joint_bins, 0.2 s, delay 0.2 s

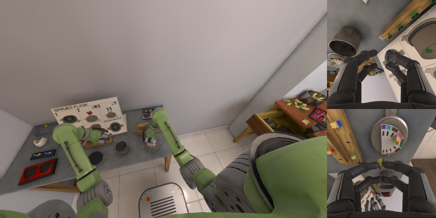R joints -18 -5 31 88 70 -129 -107, 452 28 85, 2 42 -91, -100 2 -2, 8, tips 18 -12 131, 18 11 131, -18 6 130, -18 -7 130. L joints 24 -8 39 86 75 -133 -105, 511 275 121, 32 -32 -89, 76 65 4, 19, tips 18 18 146, 18 -17 146, -18 -18 146, -18 18 146. Torso joints 804. Base. Camera 108 -16 786, 62 -15 -77, -23 -97 0

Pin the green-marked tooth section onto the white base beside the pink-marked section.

128 122 124 133 124 134 122 0 128 128 128 128 128 128 128 128 128 128 128 128 128 128 128 128 128 128 128 39 128 128 128 128 128 128 128 128 128 128 128 128 128 128 128 128
